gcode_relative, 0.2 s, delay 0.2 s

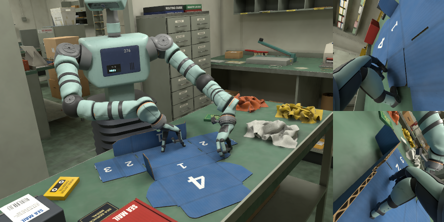R 483 65 12, 15 0 -99, 3 100 0, 56, tips 13 -8 104, 13 84 105, 5 37 62. L 634 210 1, 30 6 -95, -55 83 -12, 26, tips 13 -13 90, 14 -66 91, 5 -37 63. Base. Camera 1414 -356 510, -87 37 -32, 42 91 -7

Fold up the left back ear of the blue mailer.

T1 G91 G1 X-0.1 Y0.4 Z0.0 A0.0 B0.0 C0.0 S40.6
T2 G91 G1 X-0.1 Y-0.2 Z2.4 A-8.1 B-0.1 C0.0 S25.2
